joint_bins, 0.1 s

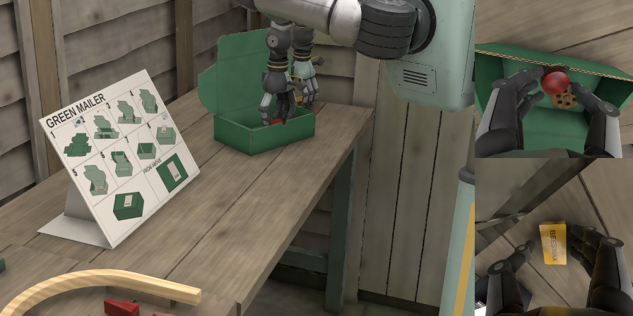R joints 87 12 -126 30 -64 21 -56, 731 -304 24, 10 -10 -99, -99 12 -11, 58, tips 0 -40 145, 23 36 147, 0 36 147, -23 35 146. L joints 99 7 -114 82 -69 11 78, 552 12 73, 0 1 -100, -4 100 1, 54, tips 0 38 145, 23 -25 147, 0 -34 146, -23 -23 146. Torso joints 725. Base. Camera -632 1334 702, 66 -65 -39, -70 -71 1

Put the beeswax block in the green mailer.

128 128 128 128 128 129 128 100 128 129 128 128 127 128 128 127 128 128 127 128 138 134 127 133 127 135 113 138 128 128 128 128 127 128 128 128 128 128 126 128 127 128 128 128
